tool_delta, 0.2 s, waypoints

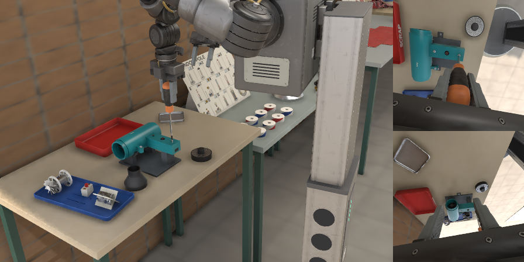R -7 532 1689, -23 85 -48, 90 0 -44, 54. L -113 535 1348, -1 100 2, 75 2 -66, 29. Base. Camera 791, -2 44 90, 100 4 0

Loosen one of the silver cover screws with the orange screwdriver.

R500500500500500500500 L500500505499501534471 B500500500
